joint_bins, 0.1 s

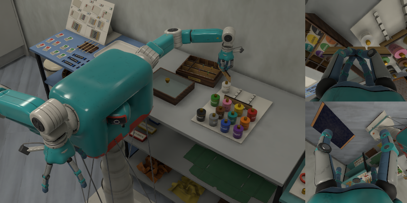R joints 8 147 3 85 -33 103 92, 309 -459 1305, 0 0 -100, 0 100 0, 126, tips 0 -73 123, 72 0 123, 0 72 123, -72 0 123. L joints -29 74 39 85 -102 99 -16, 213 717 937, 0 -1 -100, 99 10 0, 3, tips 0 8 122, 9 0 122, 0 -9 123, -9 0 122. Torso joints 452. Base. Camera 916 -810 2109, -48 59 -65, 80 60 -3

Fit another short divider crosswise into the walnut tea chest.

128 128 128 128 128 128 128 255 128 128 128 128 128 128 128 128 128 128 128 128 118 124 137 128 129 128 108 0 128 128 128 128 128 128 128 128 128 128 128 128 128 128 128 128
